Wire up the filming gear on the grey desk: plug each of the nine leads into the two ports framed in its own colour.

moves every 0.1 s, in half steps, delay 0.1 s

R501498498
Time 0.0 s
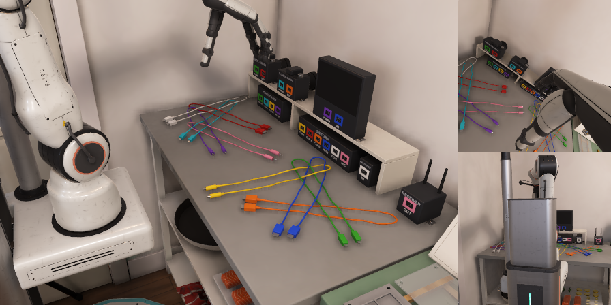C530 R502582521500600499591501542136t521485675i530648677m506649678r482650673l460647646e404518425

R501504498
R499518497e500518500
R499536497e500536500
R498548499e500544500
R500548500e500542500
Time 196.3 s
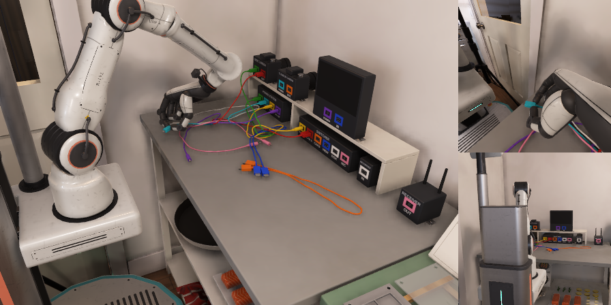C530 R447654550468587462423500564000t524550654i526581656m509561593r486558583l470558575e433544497

R500488500496508498500t501508497i502492496m500502498r499502498
R501470503492524494500t501513494i502487493
R505460504489536491500t502515493i503485492m500502499r500502499
R507462503485544489500t502518492i503483490m500501499
R509470504483548488500t503521490i504480488m500501499r500501499l500501499
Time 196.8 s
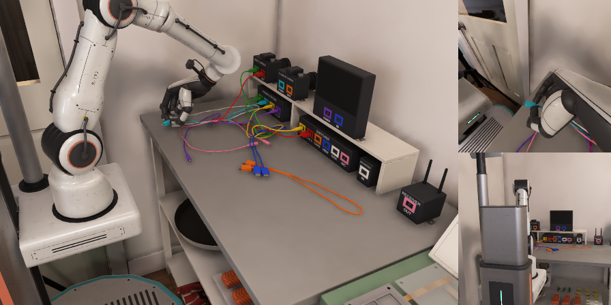C530 R448648551464585462438509578000t524551654i526580656m509563590r486560581l469559573e430541493

R510472507485548489500t504524488i505478486
R512472508485548489500t504526486i505475484
R513476506485548489500t505529484i506472481
R515476507485548489500
R516476507486548487500t505528484m500500499r500501499
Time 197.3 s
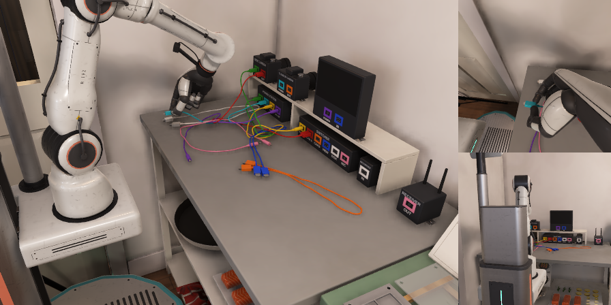C530 R451641553456583466480527594000t524552654i526581657m509564590r486561580l469560572e421536484

R516478507488548488500
R518478508488550488500
R518478508488550488500
R520478509488548488500
R524480506488548488500
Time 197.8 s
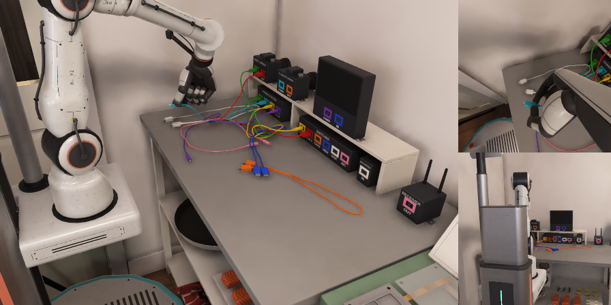C530 R456635557451584477527539588000t524552654i526581657m509564589r486561579l469560572e411533476

R525482507490550489500
R525482507491550487500
R525482507491550487500
R530482507493550486500
R532484506495550487500
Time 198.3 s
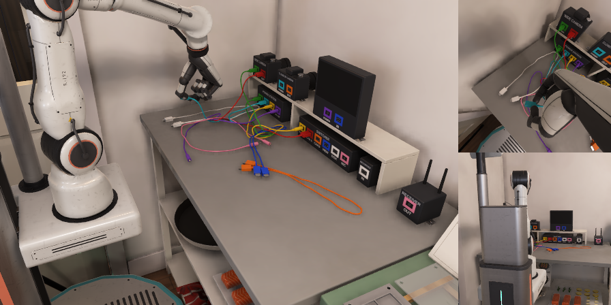C530 R463631560453588492568542561000t524552654i526581657m509564589r486561579l469560572e405532470

R532486506495550487500
R534488507495550487500
R537488506495550487500
R540488505498548486500
R541490506498548486500
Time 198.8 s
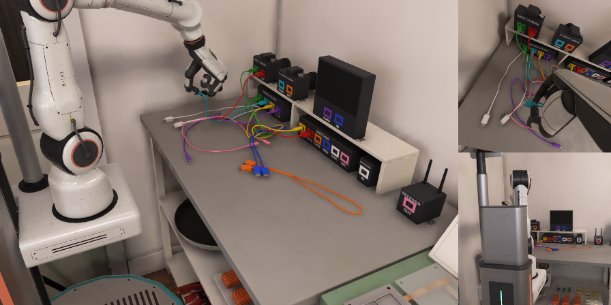C530 R474628563464593510592534520000t524552654i526581657m509564589r486561579l469560572e402532468

R543492506498550486500
R545494507500550485500
R545494507501550483500
R548496506501550483500
R549496509502550481500
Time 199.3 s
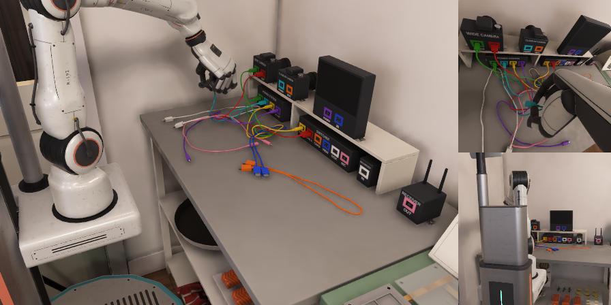C530 R487626566485596523595521475000t524552654i526581657m509564589r486561579l469560572e405532472

R550498507502550481500
R550498510503548479500
R553500509505548480500
R554502511505548478500
R556502512505548478500
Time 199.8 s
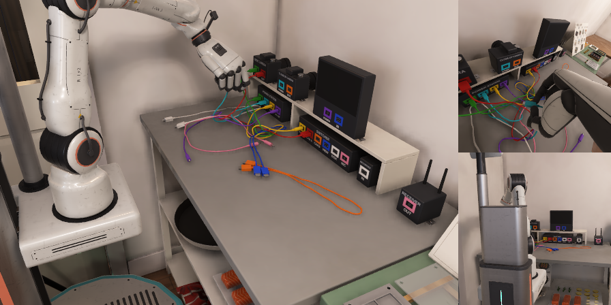C530 R503625569514595527576507435000t524552654i526581657m509564589r486561579l469560572e411534483

R558504513506546476500
R562506513509546475500
R565506516509544475500
R565506516507536479500
R564508518505522485500
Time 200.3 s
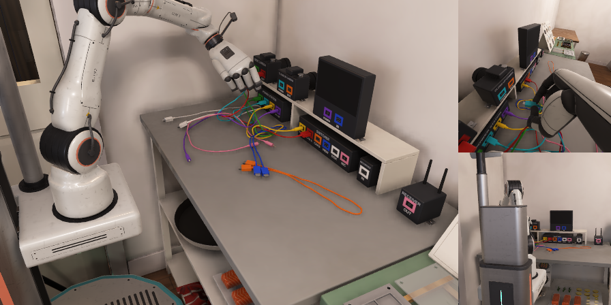C530 R522626573545587520542500409000t524552654i526581657m509564589r486561579l469560572e422542501

R555506514501510492500
R542504510502504496500
R525502507502500496500
R510500502
Rt506526486i506473481
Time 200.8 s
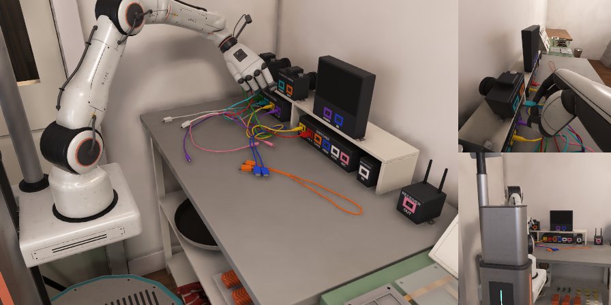C530 R534628577551584518535498406000t524552654i526581657m509564589r486561579l469560572e430550511

Rt505522488i505477484m500501498r499501498l500500499
Rt505518491i504480487m500501497r499501497l500501498
Rt504514494i503484490m500501497
R500498500t504512495i503486492m500500499r500501499
R506500505499502508500t502512495m500500502r500500501l501499501
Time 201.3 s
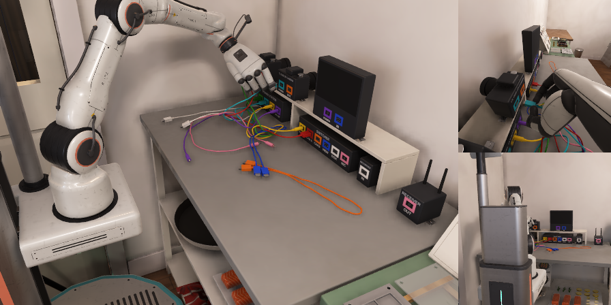C530 R534628577551584518535499406000t525552654i526581656m509565586r485562577l468561570e430550511

R513500510496502514500
R516500509497500512500t502514494i503485491m500499502l501499502
R514498504498500504500t502517492i503482489m500499501r500500501
R510496502
R506498501t501512495i501486492l501500500
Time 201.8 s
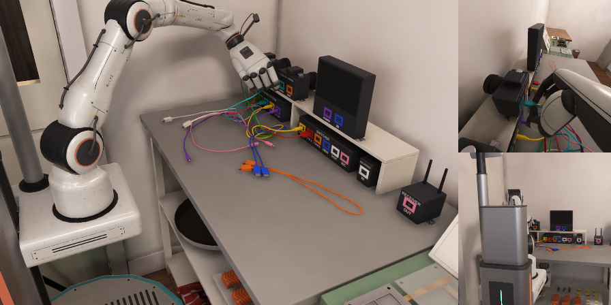C530 R537629579545588515534499406000t526551654i526580656m509564588r486562579l468560572e434554515

R507498499
R507496499
R506496501t502515493i503484490
Rt503519491i504481488
Rt504521489i505478486
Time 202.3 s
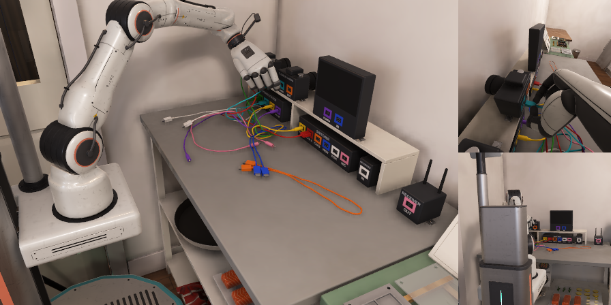C530 R538629579546588515534499406000t525551654i526581656m509564588r486562579l469560572e435555516

Rt504524487i505476484
Rt504528484i506472480
R503498499t505528484
R502498501
hold
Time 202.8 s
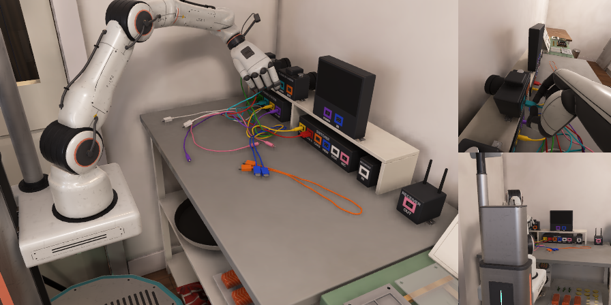C530 R538629579546588515534499406000t525552654i526581656m509564588r486562579l469560572e435555516

R505498502
hold
hold
R504498500495498498500
R502498501491498496500
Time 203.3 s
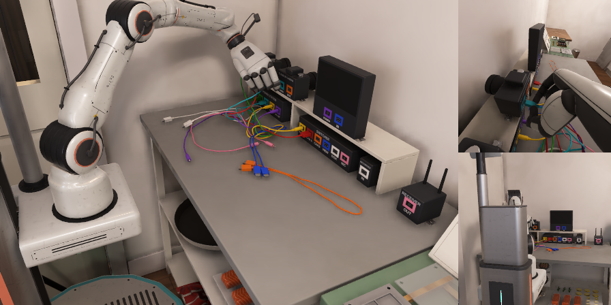C530 R538629580546588515534498406000t525552654i526581656m509564588r486562579l469560572e435555516

R500498504493500497500
R503498503
hold
R505498498
hold
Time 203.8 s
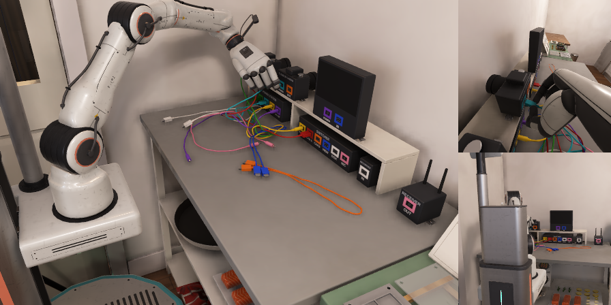C530 R537629580548587511534494406000t526552654i526580656m509564588r486562579l469560572e435557518

hold
R509496500500496500500
R512496499500492500500
R512498499500490500500
R512498499500490500500
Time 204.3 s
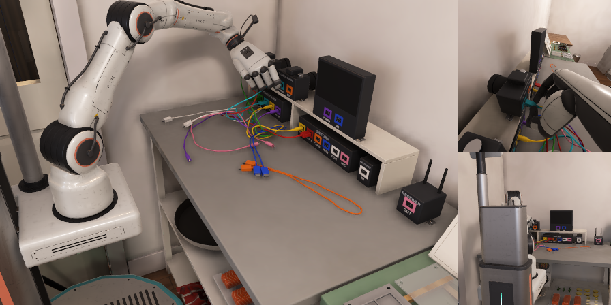C530 R538629580547587513537494407000t526552654i526580656m509564588r486562579l469560572e435556517

R513498499
R513498501500496500500
hold
Rt504529484i506472482
hold
hold
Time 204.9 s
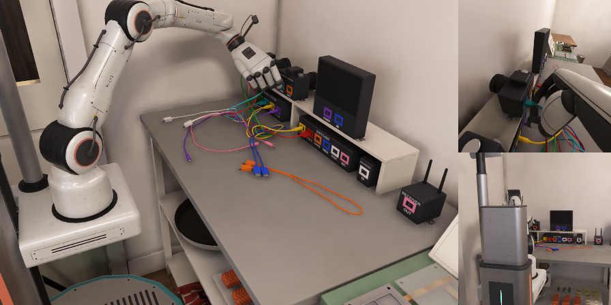C530 R539629580547587515540494409000t524552654i526581656m509564588r486562579l469560572e434555516

R504498500
R501498498
R499498497
R497498497
hold
Rt504527484i506474482
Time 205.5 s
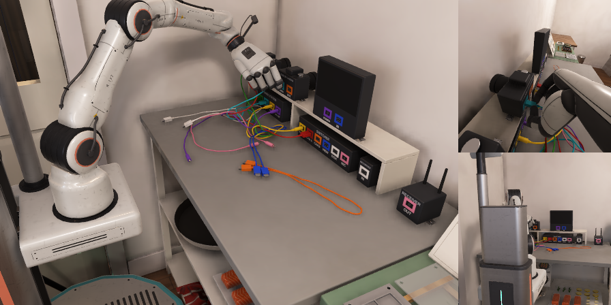C530 R539629580547587515541494409000t525552654i526581657m509564588r486562579l469560572e434554515

Rt503523487i505477485m500501499r499501498l500500499
Rt503519490i504481488m500501497r499501497l500501498
Rt502515492i503484491
Rt502514493i503485492m500500499r500500499
R498498499499500502500t500507496i501492496m500500501l500500501
Rt500501500i501500500r500500501
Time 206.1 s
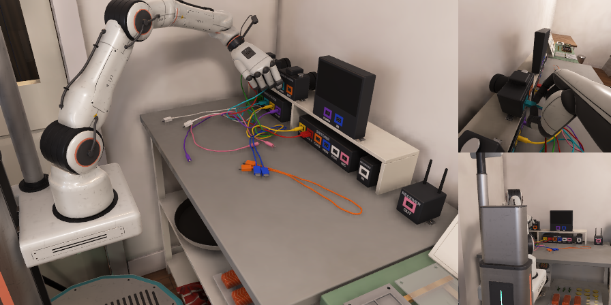C530 R539629580547587515541494409000t525552654i526581656m509565586r485562577l468561570e434554515

Rt500499500i500501500
R499500497t500499500i500501500
Rt500498500i500501500
Rt500497500i500502500m500499501l501499501
Rt499494500i499505499m500498507r500499502l501499502
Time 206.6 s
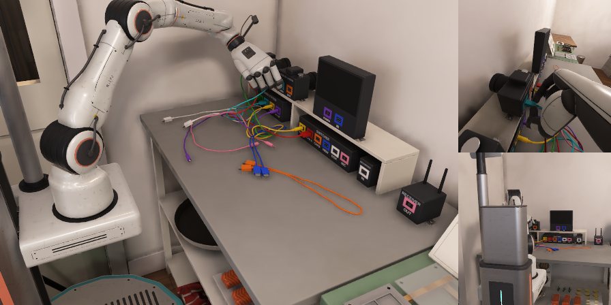C530 R539629580546588514541494409003t525550654i526583657m509565587r485562578l467561571e434555515

Rt500496500i499506499m500497510r500497508l501498504
Rt500498500i499503499m500497511r500496511l501498506
Rm500499510r500499507l502497509
R495488496i500499500m500500508r500500503l501499504
R488474492m500501505r500500503l501500502
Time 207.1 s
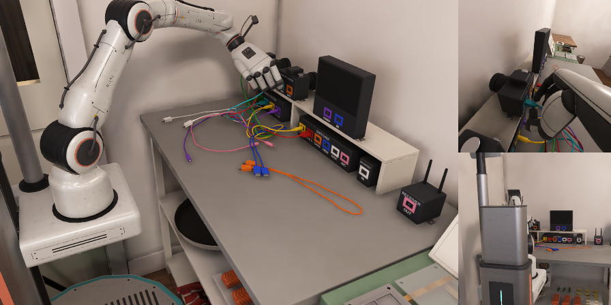C530 R539629580546588514541494409008t525545654i525589656m509561600r486558588l469557578e434555515

R473460483l500500502
R454456470502502501500m499501502r500500503
R438462457502504501500r500500503
R425474442504508502500r500499502l501500502
R426490427503510503500
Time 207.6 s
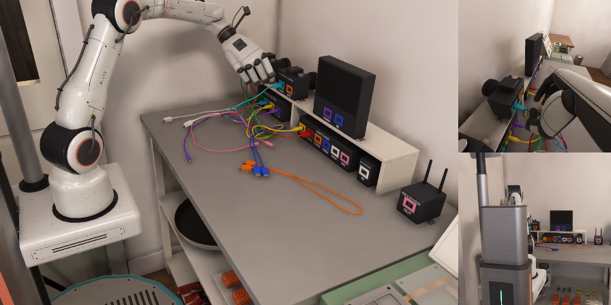C530 R529620575546587515540495408008t525545654i525588656m509562605r486559592l469557582e427547508

R434506413502512505500r500499501l501499502
R450518403501512507500
R469522398500512504500
R486526395500512504500
R499528392499512506500
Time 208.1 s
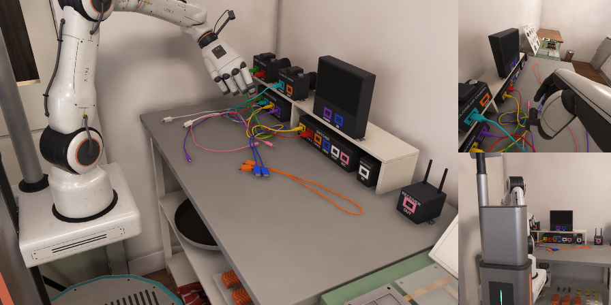C530 R514622552546588513531498405008t525545654i525588656m508562605r486557594l470556584e416536490

R507528391498512504500
R512532391498512504500
R513534394498510504500
R516536397497510501500
R516540397497510501500
